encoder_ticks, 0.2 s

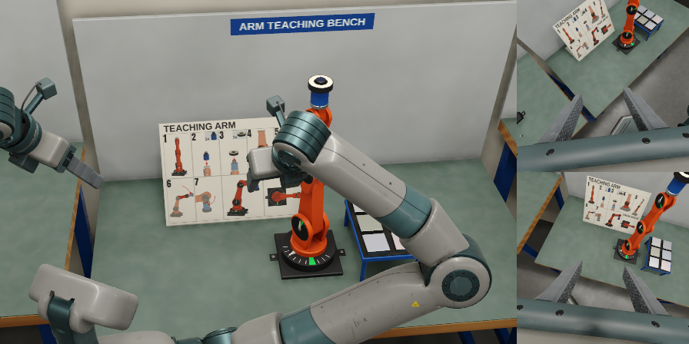R joints 24 118 44 120 128 -101 48, 306 -392 1268, 58 -2 -81, -3 -100 0, 77. L joints 134 19 -59 102 -63 96 -126, 380 -39 1308, 37 -40 -84, -73 -68 0, 76. Torso joints 549. Base. Camera -640 -82 2114, 74 -22 -64, -28 -96 1
2322,3390,2549,3413,3510,903,2599,77,3568,2265,1374,3213,1332,3141,615,76,549,0,0,2048

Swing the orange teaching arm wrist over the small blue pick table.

2320,3391,2544,3422,3485,909,2608,77,3568,2265,1374,3213,1332,3141,615,76,549,0,0,2048
